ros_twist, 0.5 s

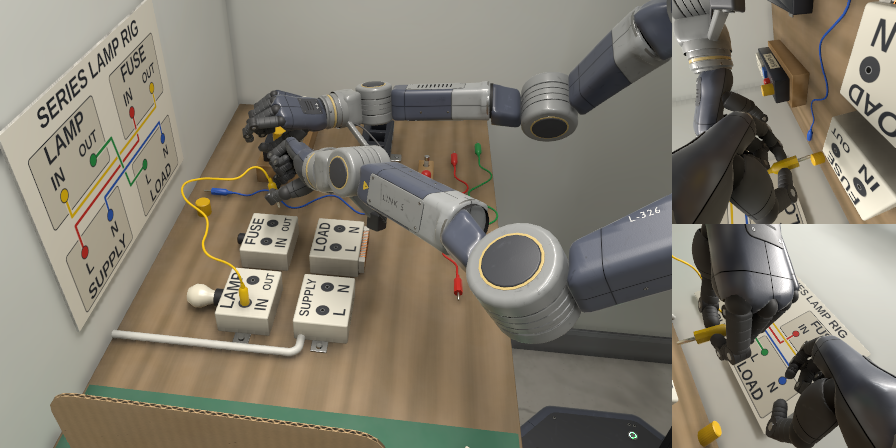R 738 -217 144, 83 20 -52, 32 59 74, 15, tips 17 26 106, 17 68 108, 6 43 75, -10 40 66, -21 39 59. L 692 -136 110, 82 -1 -57, 1 100 0, 1, tips 17 -34 106, 19 -56 108, 7 -45 63, -10 -43 56, -22 -42 51. Base. Camera 467 650 698, 11 -77 -63, -99 -13 -1

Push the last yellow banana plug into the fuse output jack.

right_twist: {linear: {x: 0.000, y: -0.001, z: 0.000}, angular: {x: 0.00, y: 0.00, z: 0.00}}
right_gripper: {position: 0.015}
right_thumb: {thumb_x: 0.000, thumb_y: 0.000, thumb_z: 0.000}
right_index: {index_x: 0.000, index_y: 0.000, index_z: 0.000}
right_middle: {middle_x: 0.000, middle_y: 0.000, middle_z: 0.000}
right_ring: {ring_x: 0.000, ring_y: 0.000, ring_z: 0.000}
right_little: {little_x: 0.000, little_y: 0.000, little_z: 0.000}
left_twist: {linear: {x: 0.020, y: -0.006, z: -0.055}, angular: {x: -0.01, y: -0.04, z: 0.01}}
left_gripper: {position: 0.000}
left_thumb: {thumb_x: 0.000, thumb_y: 0.000, thumb_z: 0.000}
left_index: {index_x: 0.000, index_y: 0.000, index_z: 0.000}
left_middle: {middle_x: 0.000, middle_y: 0.000, middle_z: 0.000}
left_ring: {ring_x: 0.000, ring_y: 0.000, ring_z: 0.000}
left_little: {little_x: 0.000, little_y: 0.000, little_z: 0.000}
cmd_vel: {linear: {x: 0.000, y: 0.000}, angular: {z: 0.000}}
